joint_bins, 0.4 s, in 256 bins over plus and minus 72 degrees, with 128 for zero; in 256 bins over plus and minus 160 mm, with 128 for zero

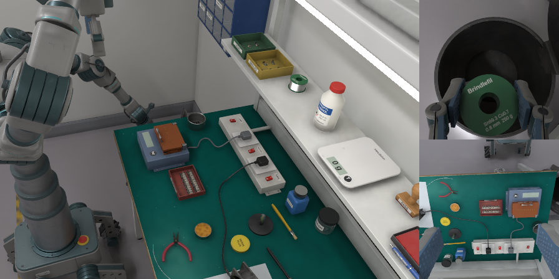R joints 165 39 -102 97 -29 115 -113, 258 -177 1353, 0 0 -100, 0 100 0, 96. L joints 55 29 -124 41 -132 27 109, 518 441 476, 34 33 -88, 68 -73 -1, 53. Torso joints 318. Base. Camera 191 -992 1812, 31 66 -69, 93 -36 8

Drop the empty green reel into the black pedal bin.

128 128 128 128 128 128 128 255 129 128 128 130 127 129 129 116 128 128 128 128
